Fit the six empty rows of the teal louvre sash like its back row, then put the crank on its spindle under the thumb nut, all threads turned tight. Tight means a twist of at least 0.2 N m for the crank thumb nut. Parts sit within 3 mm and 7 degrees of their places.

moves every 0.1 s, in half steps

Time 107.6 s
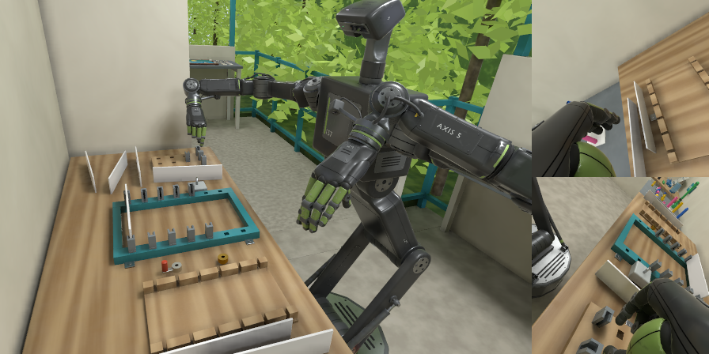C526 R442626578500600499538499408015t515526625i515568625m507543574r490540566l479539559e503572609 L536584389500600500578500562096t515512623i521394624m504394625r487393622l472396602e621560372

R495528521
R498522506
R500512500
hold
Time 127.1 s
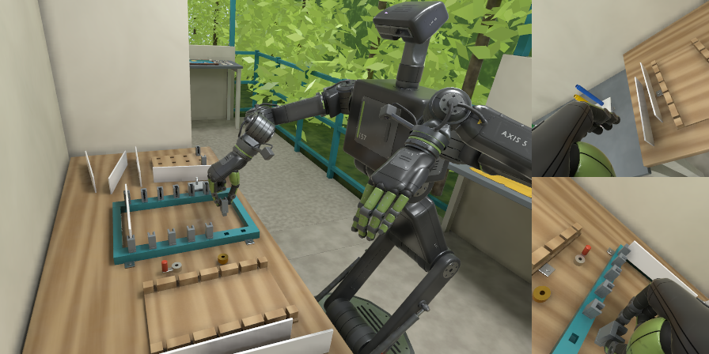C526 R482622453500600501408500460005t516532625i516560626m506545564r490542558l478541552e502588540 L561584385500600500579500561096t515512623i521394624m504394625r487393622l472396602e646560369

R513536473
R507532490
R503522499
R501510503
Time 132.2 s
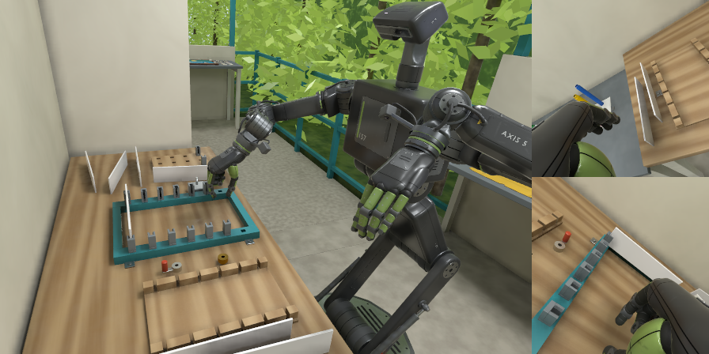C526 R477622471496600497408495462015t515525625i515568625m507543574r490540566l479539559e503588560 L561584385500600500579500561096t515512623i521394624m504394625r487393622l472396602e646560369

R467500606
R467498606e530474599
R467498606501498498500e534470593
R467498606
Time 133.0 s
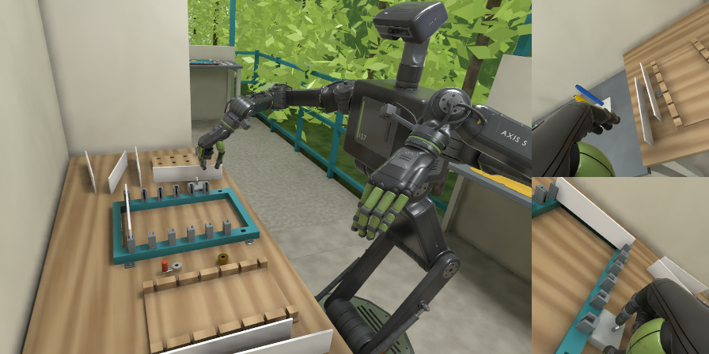C526 R461622517497600498408497461015t515525625i515568625m507543574r490540566l479539559e520578598 L561584386500600500579500561096t515512623i521394624m504394625r487393622l472396602e646560369

R467498606501500498500
R466498607
R466498605
R466498605
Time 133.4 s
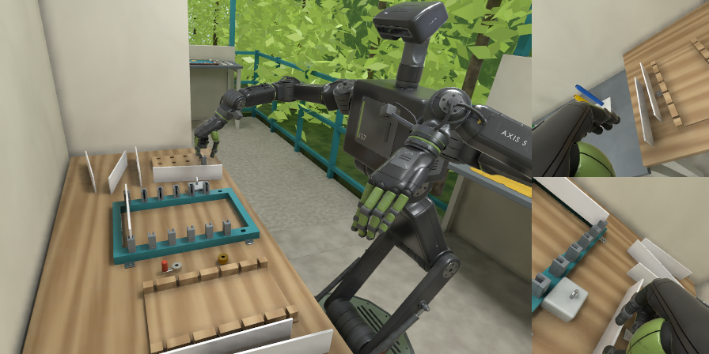C526 R453623540499600499408498461015t515525625i515568625m507543574r490540566l479539559e529572607 L561584386500600500579500561096t515512623i521394624m504394625r487393622l472396602e646560369

R466496605
R467498606
R466498605
R466498605
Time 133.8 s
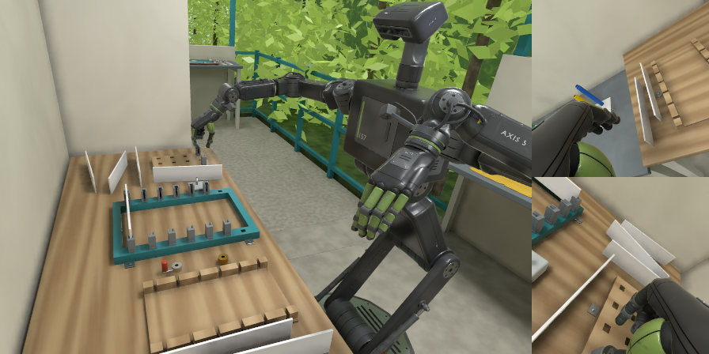C526 R445623563499600499408499461015t515525625i515568625m507543574r490540566l479539559e535568612 L561584386500600500579500561096t515512623i521394624m504394625r487393622l472396602e646560369

R467498603
R469502600503500499500
R471510589
R476520571
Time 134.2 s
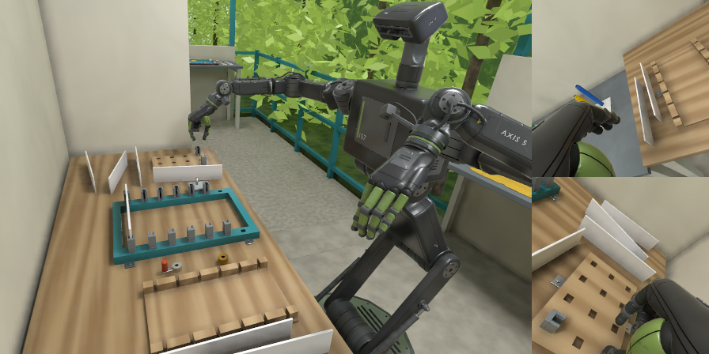C526 R438624585500600499408500461015t515525625i515568625m507543574r490540566l479539559e534569611 L561584386500600500579500561096t515512623i521394624m504394625r487393622l472396602e646560369

R484528552
R490528532
R497524512
R501514503
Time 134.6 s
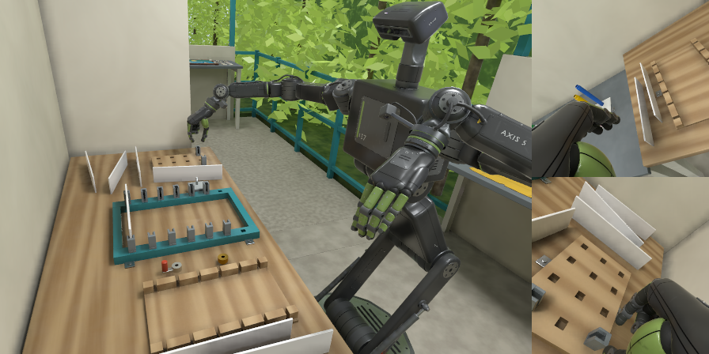C526 R436630593500600499408500461015t515525625i515568625m507543574r490540566l479539559e532572609 L561584386500600500579500561096t515512623i521394624m504394625r487393622l472396602e646560369

Re497494501
hold
R500498500
hold
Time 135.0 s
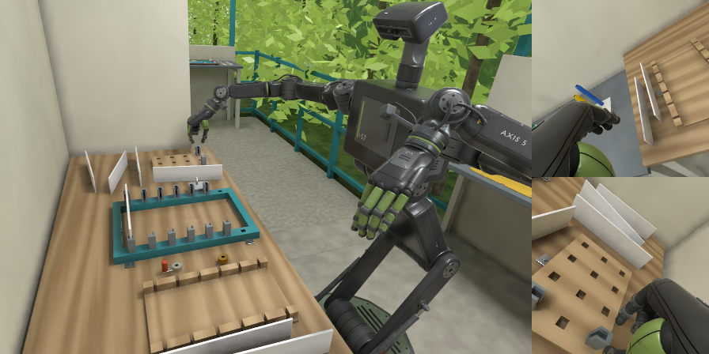C526 R436631593500600500408500461015t515525625i515568625m507543574r490540566l479539559e532571609 L561584386500600500579500561096t515512623i521394624m504394625r487393622l472396602e646560369

R501504498t500499500i500501500
R499510497500498500500
R499520497
R499530497
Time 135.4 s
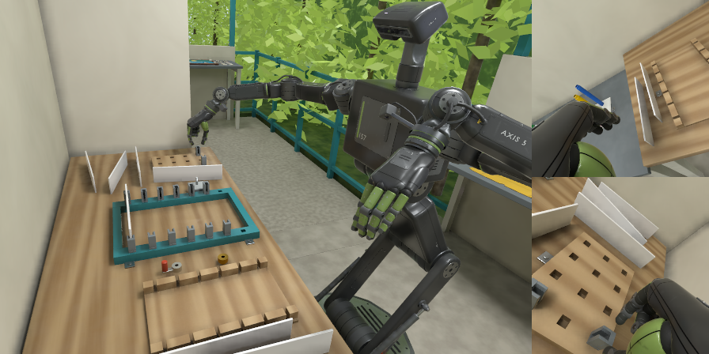C526 R435633592500600500408500460016t515525625i515569626m507543574r490540566l479539559e531572609 L561584386500600500579500561096t515512623i521394624m504394625r487393622l472396602e646560369

R499532497
R500526500
R502516501
hold
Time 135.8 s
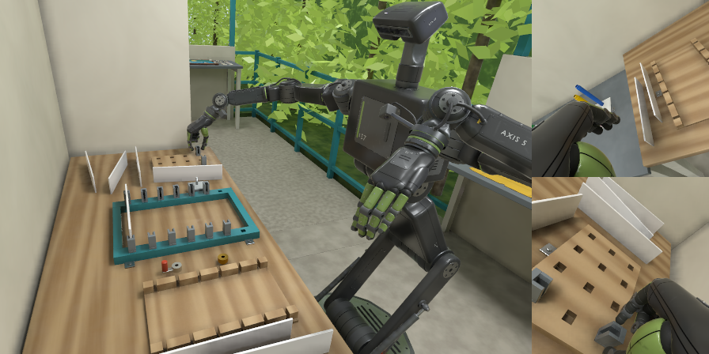C526 R435639592500600500408500460016t515524625i515569626m507543574r490540566l479539559e530574608 L561584386500600500579500561096t515512623i521394624m504394625r487393622l472396602e646560369

hold
R501498498
hold
Rt500506500i500495500
hold
Rt500506500i500494500
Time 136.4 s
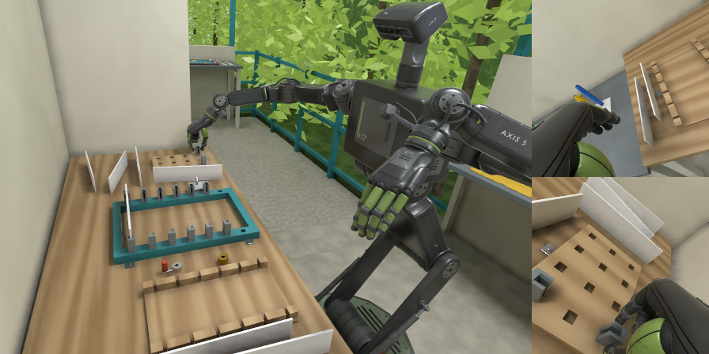C526 R435639592500600500408500460011t515528625i515566626m507543574r490540566l479539559e530574608 L561584386500600500579500561096t515512623i521394624m504394625r487393622l472396602e646560369

Rt500505500i500494500
Rt500505500i500494500
Rt500505500i501494500
Rt500504498i501495498
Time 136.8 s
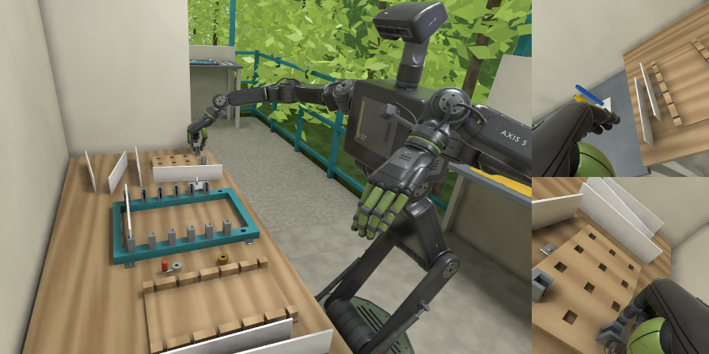C526 R435639592500600500408500460005t515532625i515562626m507543574r490540566l479539559e530574608 L561584386500600500579500561096t515512623i521394624m504394625r487393622l472396602e646560369

Rt500508497i501492497m500500497r500500497l500500498
R500496500t501508497l501500497
R500490500t501510498i501492498m500500497r500500497
R501474498m500500497r500500497l501501497
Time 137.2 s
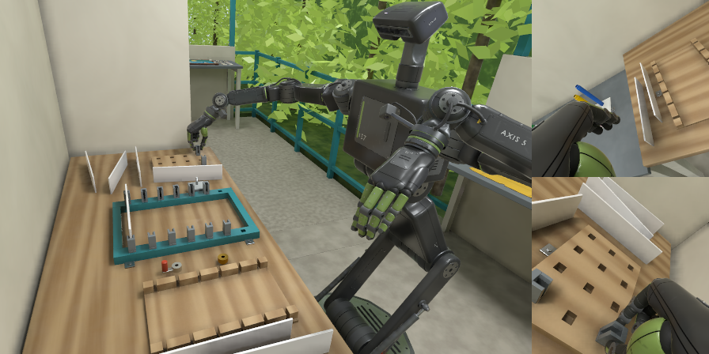C526 R435638592500600500408500460005t515532624i515561626m507544571r490540563l479539557e530574608 L561584386500600500579500561096t515512623i521394624m504394625r487393622l472396602e646560369

R501456498i501491498m500500497r500500497
R504442493
R511438481m500500497r500501497l500500498
R520444460
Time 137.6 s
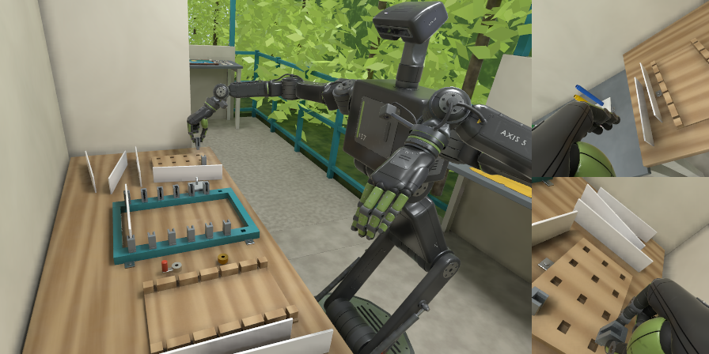C526 R436627590500600500408500460004t515533625i515561626m507544568r490540560l479540554e532570610 L561584386500600500579500561096t515512623i521394624m504394625r487393622l472396602e646560369

R527460439
R534476421m500501498r499501499l500501499
R541490407
R545500400499500497500
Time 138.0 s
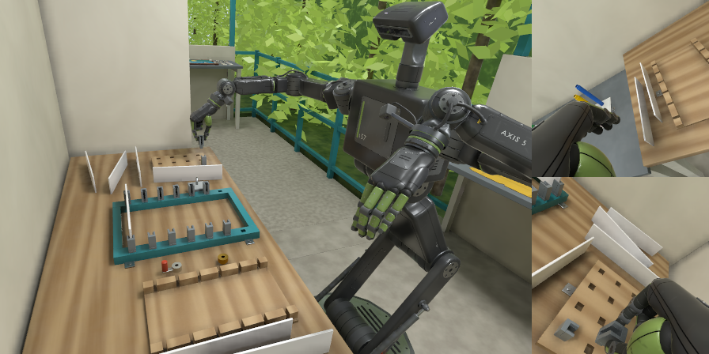C526 R443621574499600500408499460005t515533625i515561626m507545565r490541558l479541553e536567613 L561584386500600500579500561096t515512623i521394624m504394625r487393622l472396602e646560369

R545502398
R543500396
R543500396
R545502398
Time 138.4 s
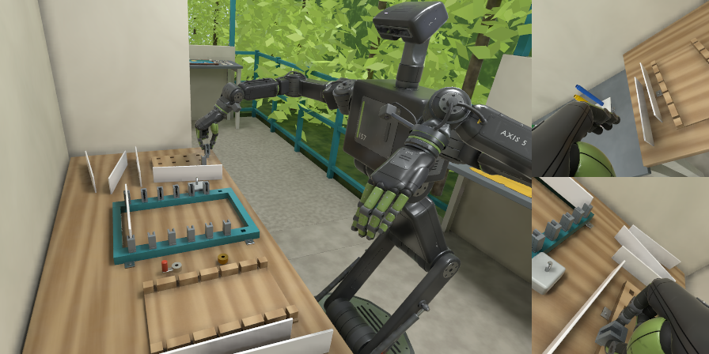C526 R453621552500600500408500460005t515533625i515561626m507545565r490541558l478541552e535568611 L561584386500600500579500561096t515512623i521394624m504394625r487393622l472396602e646560369

R545502398e472512481
R545500398
R545498398
R543506404
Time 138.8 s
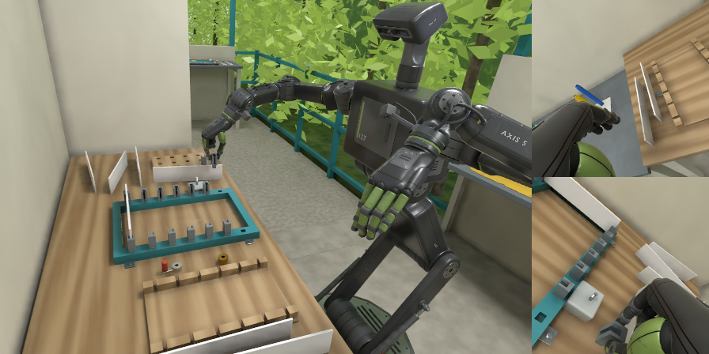C526 R463621529499600500408499460005t515533625i515561626m507545565r490541558l478541552e527572606 L561584386500600500579500561096t515512623i521394624m504394625r487393622l472396602e646560369

R536514414
R530522431
R524528451501500498500
R515530471
